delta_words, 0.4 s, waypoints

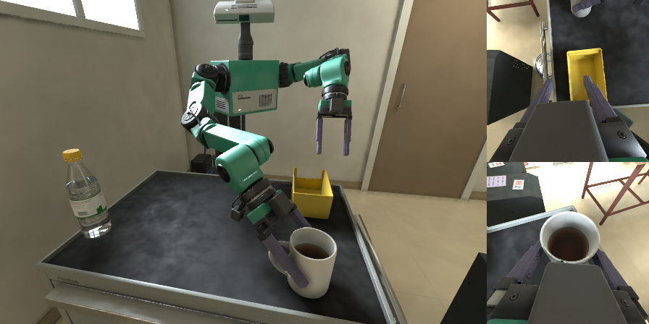R 119 334 301, 60 64 -47, -62 0 -78, 80. L 242 221 576, -9 87 -49, -98 1 21, 58. Camera 383, -1 40 92, 100 1 0

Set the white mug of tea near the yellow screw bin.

R left 1 tipaway 0 close 14 L right 0
